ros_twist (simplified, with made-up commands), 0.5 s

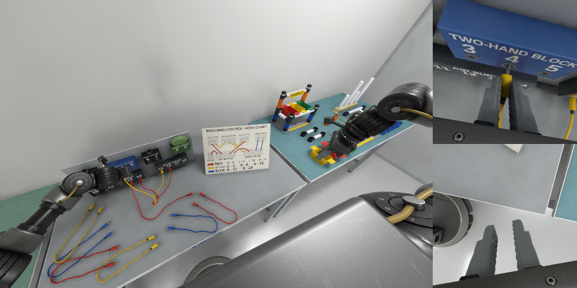R 328 -584 341, 21 12 -97, 48 -88 0, 20. L 677 264 172, 63 5 -78, 8 -100 0, 12. Base. Head -21 46. Camera 125 -30 811, 65 -25 -72, -37 -93 0

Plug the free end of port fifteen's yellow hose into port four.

right_twist: {linear: {x: 0.000, y: -0.001, z: 0.000}, angular: {x: 0.00, y: 0.00, z: 0.00}}
right_gripper: {position: 0.020}
left_twist: {linear: {x: 0.011, y: -0.001, z: 0.000}, angular: {x: 0.00, y: 0.00, z: 0.00}}
left_gripper: {position: 0.000}
cmd_vel: {linear: {x: 0.000, y: 0.000}, angular: {z: 0.000}}
head: {pan: 0.00, tilt: 0.00}
